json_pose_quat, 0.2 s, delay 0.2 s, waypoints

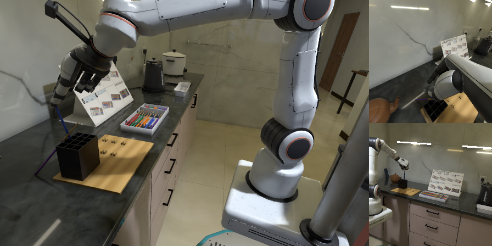R 680 263 1103, 40 37 -84, 72 -70 4, 0, tips 21 51 176, 23 83 179, 9 62 106, -14 57 94, -31 56 84. Base. Camera 162 647 1309, 31 -85 -42, -92 -37 9
{"arm": {"position": [0.680, 0.263, 1.103], "rotation": [0.093, -0.881, -0.378, -0.269], "gripper": 0.000, "thumb": [0.021, 0.051, 0.176], "index": [0.023, 0.083, 0.179], "middle": [0.009, 0.062, 0.106], "ring": [-0.014, 0.057, 0.094], "little": [-0.031, 0.056, 0.084]}, "base": [0.000, 0.000, 0.000]}

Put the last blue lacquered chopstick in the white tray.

{"arm": {"position": [0.681, 0.263, 1.083], "rotation": [0.094, -0.880, -0.378, -0.273], "index": [0.023, 0.082, 0.178], "little": [-0.030, 0.055, 0.085]}}
